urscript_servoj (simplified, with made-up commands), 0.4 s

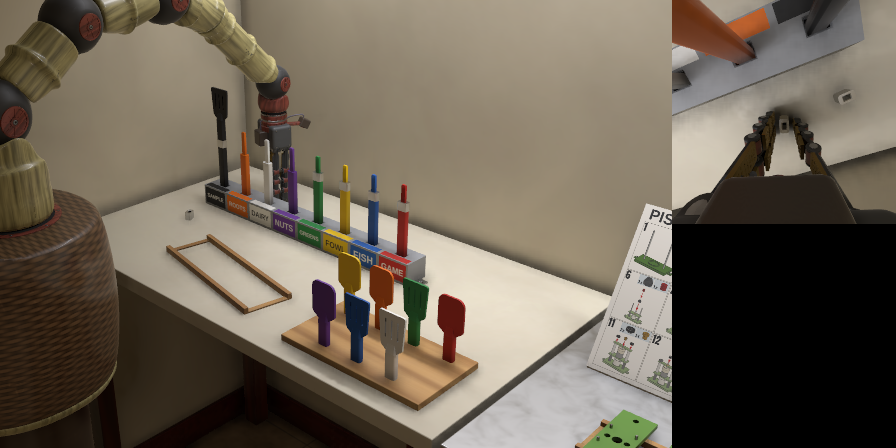R joints -6 55 21 56 0 48 -155, 777 81 25, 0 0 -100, 31 95 0, 28. Torso joints 281. Base. Camera -670 -1440 889, 67 61 -42, 67 -74 0
servoj([-0.1082, 0.9613, 0.3595, 0.9860, -0.0026, 0.8319, -2.7127])
rq_move(200)
set_torso([0.281])
set_base([0.000, 0.000, 0.0000])

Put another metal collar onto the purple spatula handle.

servoj([-0.1081, 0.9625, 0.3613, 0.9867, -0.0034, 0.8277, -2.7118])
